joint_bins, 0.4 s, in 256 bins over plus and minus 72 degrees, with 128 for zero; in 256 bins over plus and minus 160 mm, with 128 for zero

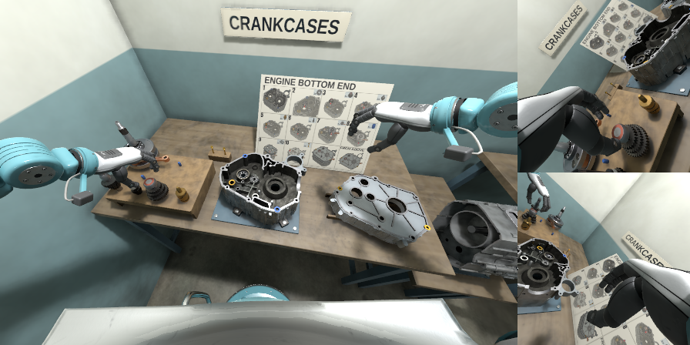R joints 66 82 -56 122 89 -41 -1, 473 -277 303, 23 18 -96, 74 60 29, 48, tips 15 15 125, 21 78 125, 4 78 126. L joints 53 85 -60 123 66 -38 10, 452 329 195, 15 3 -99, -83 54 -11, 50, tips 15 -14 125, 24 -79 125, 7 -79 126. Torso joints 315. Base. Camera 140 -2 603, 61 -1 -79, -2 -100 0

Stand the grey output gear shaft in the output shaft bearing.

128 128 128 128 128 128 128 127 128 128 128 128 128 128 128 128 128 129 121 128 118 143 119 117 132 128 128 128 128 128 128 128 128 128 128 128 128 128
